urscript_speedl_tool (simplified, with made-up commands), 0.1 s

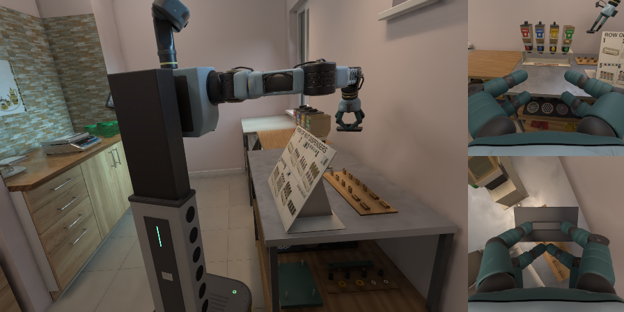R 477 240 1049, 16 94 30, 89 -1 -46, 38, tips 19 -26 131, 19 28 131, -19 7 125, -19 -7 125. L -129 246 1367, 99 14 7, 7 0 -100, 48, tips 19 32 115, 19 -32 115, -19 -32 115, -19 32 115. Base. Camera 494, -3 30 95, 100 9 0

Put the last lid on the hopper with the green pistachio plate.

right: speedl(in_tool([0.176, -0.124, -0.061, 0.25, 0.05, -0.57]), a=5)
right: rq_move(202)
right: set_thumb([0.000, 0.000, 0.000])
right: set_index([0.000, 0.000, 0.000])
right: set_middle([0.000, 0.000, 0.000])
right: set_ring([0.000, 0.000, 0.000])
left: speedl(in_tool([0.000, 0.000, 0.000, 0.00, 0.00, 0.00]), a=5)
left: rq_move(147)
left: set_thumb([0.000, 0.000, 0.000])
left: set_index([0.000, 0.000, 0.000])
left: set_middle([0.000, 0.000, 0.000])
left: set_ring([0.000, 0.000, 0.000])
set_base([0.000, 0.000, 0.00])
